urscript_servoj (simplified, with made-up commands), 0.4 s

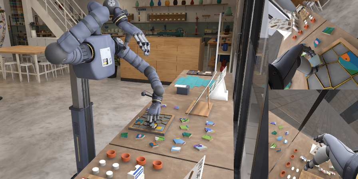R joints 108 69 -65 108 -94 99 -142, 479 -340 557, 0 0 -100, 100 0 0, 96, tips 15 -12 123, 21 106 124, 4 106 125, -13 107 122, -28 104 102. L joints 46 27 -77 90 72 -49 -36, 438 -7 49, 0 0 -100, -3 100 0, 38, tips 15 -20 124, 24 -73 125, 6 -73 126, -10 -42 58, -22 -41 52. Torso joints 832. Camera 895 -1270 696, -40 87 -29, 91 41 -1
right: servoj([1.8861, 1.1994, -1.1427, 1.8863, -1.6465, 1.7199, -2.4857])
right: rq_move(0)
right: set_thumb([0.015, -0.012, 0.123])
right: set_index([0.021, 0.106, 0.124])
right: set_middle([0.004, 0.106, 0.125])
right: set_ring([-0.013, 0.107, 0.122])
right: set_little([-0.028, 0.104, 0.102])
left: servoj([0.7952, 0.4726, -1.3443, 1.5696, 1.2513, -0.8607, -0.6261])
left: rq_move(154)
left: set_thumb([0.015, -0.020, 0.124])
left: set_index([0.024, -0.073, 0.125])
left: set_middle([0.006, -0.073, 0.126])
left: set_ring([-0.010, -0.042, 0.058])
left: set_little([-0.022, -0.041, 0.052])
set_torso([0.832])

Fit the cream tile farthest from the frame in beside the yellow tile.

right: servoj([1.8871, 1.1990, -1.1423, 1.8858, -1.6461, 1.7210, -2.4858])
left: servoj([0.7947, 0.4649, -1.3736, 1.5340, 1.2682, -0.8257, -0.6538])
left: rq_move(192)
left: set_thumb([0.015, -0.027, 0.123])
left: set_index([0.024, -0.069, 0.124])
left: set_middle([0.006, -0.070, 0.125])
left: set_ring([-0.010, -0.041, 0.058])
left: set_little([-0.021, -0.041, 0.052])
